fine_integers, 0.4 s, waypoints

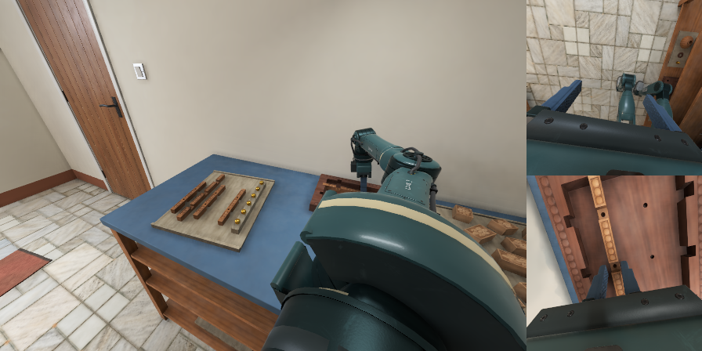R 71 -816 58, -23 -3 -97, -14 99 1, 25. L 300 280 148, 1 1 -100, 0 -100 -1, 110. Base. Head -57 30. Camera 78 -76 471, 47 -73 -50, -84 -54 0
7124,-81601,5789,2092,-28969,139,2455,29977,27971,14807,-31349,-8,-139,11000,0,0,0,-9986,5215

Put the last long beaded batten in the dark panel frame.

11257,-78975,11913,4115,-28917,420,3555,29975,27991,14823,-31351,-6,-137,11000,-2,1,2,-9957,5203
